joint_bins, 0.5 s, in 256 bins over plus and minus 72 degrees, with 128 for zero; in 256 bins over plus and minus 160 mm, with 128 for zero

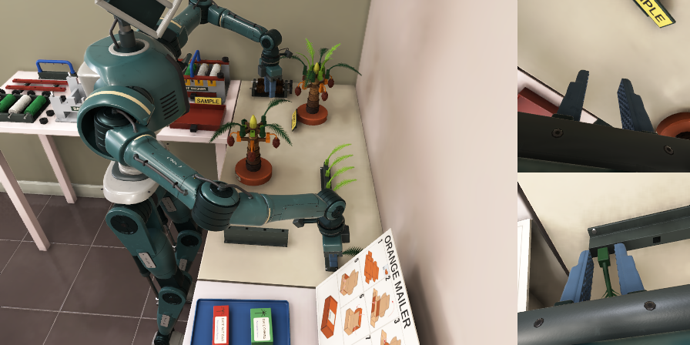R joints 79 37 -102 67 -97 61 -147, 589 -278 905, 17 -1 -99, 1 100 -1, 26. L joints 98 83 -109 111 87 -80 55, 379 414 1011, 0 1 -100, 45 -89 -1, 35. Torso joints 496. Base. Camera 429 -978 1823, -5 75 -66, 100 7 0

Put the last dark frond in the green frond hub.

128 128 128 128 128 128 128 0 128 128 128 128 128 128 128 81 128 128 128 128
